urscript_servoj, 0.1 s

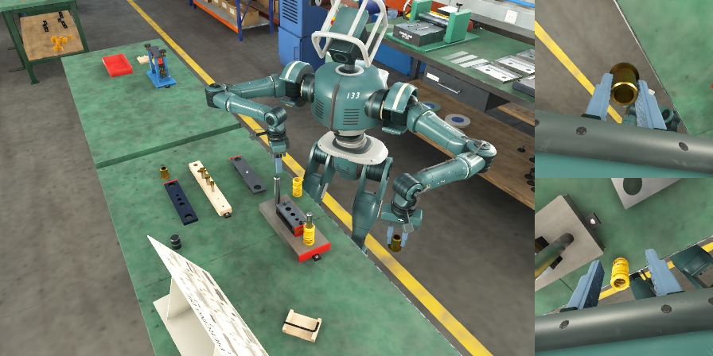R joints 90 44 -88 130 -89 92 132, 328 -134 139, 0 0 -100, -72 -69 0, 53. L joints 79 67 -77 97 86 -93 -136, 459 378 122, 0 0 -100, 25 -97 0, 29. Torso joints 383. Base. Camera 1413 578 1067, -65 -46 -61, -55 83 -4
servoj([1.5679, 0.7731, -1.5324, 2.2683, -1.5464, 1.6028, 2.3050]) # right
rq_move(132) # right
servoj([1.3745, 1.1691, -1.3448, 1.6890, 1.5006, -1.6240, -2.3747]) # left
rq_move(189) # left
set_torso([0.383])
set_base([0.000, 0.000, 0.0000])

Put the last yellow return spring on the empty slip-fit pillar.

servoj([1.5451, 0.6038, -1.5435, 2.2806, -1.5721, 1.5876, 2.4657]) # right
rq_move(253) # left
set_base([0.000, 0.000, -0.0001])
